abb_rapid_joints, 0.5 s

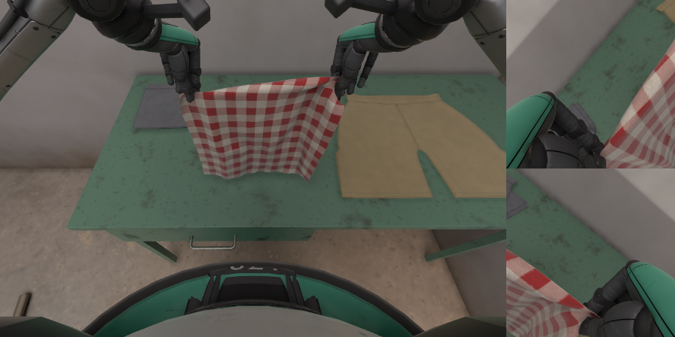R joints 50 49 -35 128 52 -98 50, 432 -159 1154, -5 5 -100, 100 7 -4, 0, tips 15 43 125, 23 50 126, 4 48 126, -13 47 122, -28 49 109. L joints 57 46 -44 126 55 -95 44, 429 116 1153, -5 1 -100, -96 29 5, 0, tips 15 -37 126, 21 -51 126, 5 -51 126, -12 -47 122, -27 -49 109. Torso joints 380. Base. Head 0 56. Camera 79 0 1425, 54 0 -84, 0 -100 0
T_ROB_R: MoveAbsJ [49.6,49.4,-35.4,127.8,52.4,-98.1,50.3], vmax, fine, tool0;
T_ROB_R: g_MoveTo 0.0;
T_ROB_R: Set_thumb [14.5,43.2,125.1];
T_ROB_R: Set_index [23.2,50.2,125.6];
T_ROB_R: Set_middle [3.5,48.1,126.3];
T_ROB_R: Set_ring [-12.6,47.1,121.6];
T_ROB_R: Set_little [-28.1,49.2,109.4];
T_ROB_L: MoveAbsJ [56.9,46.2,-44.3,125.8,55.2,-94.7,43.8], vmax, fine, tool0;
T_ROB_L: g_MoveTo 0.0;
T_ROB_L: Set_thumb [14.9,-37.1,125.9];
T_ROB_L: Set_index [21.2,-50.7,125.7];
T_ROB_L: Set_middle [4.5,-50.6,126.1];
T_ROB_L: Set_ring [-12.4,-46.8,122.0];
T_ROB_L: Set_little [-27.1,-49.2,109.4];
Set_torso [379.7];
Set_base [0.0,0.0,0.0];
Set_head [0.0,56.1];

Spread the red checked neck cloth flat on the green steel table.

T_ROB_R: MoveAbsJ [54.6,53.7,-40.5,132.5,65.3,-105.3,58.9], vmax, fine, tool0;
T_ROB_R: Set_thumb [16.4,63.0,117.3];
T_ROB_R: Set_index [19.9,37.3,120.9];
T_ROB_R: Set_middle [4.1,41.1,122.7];
T_ROB_R: Set_ring [-12.6,47.4,121.9];
T_ROB_R: Set_little [-27.1,49.9,109.4];
T_ROB_L: MoveAbsJ [60.0,46.9,-47.3,130.3,65.7,-104.4,52.6], vmax, fine, tool0;
T_ROB_L: Set_thumb [17.4,-61.7,116.9];
T_ROB_L: Set_index [20.0,-40.7,121.4];
T_ROB_L: Set_middle [4.4,-44.4,123.2];
T_ROB_L: Set_ring [-12.4,-46.7,121.9];
T_ROB_L: Set_little [-27.0,-49.1,109.4];
Set_base [0.1,-0.1,0.0];
Set_head [-0.1,55.9];
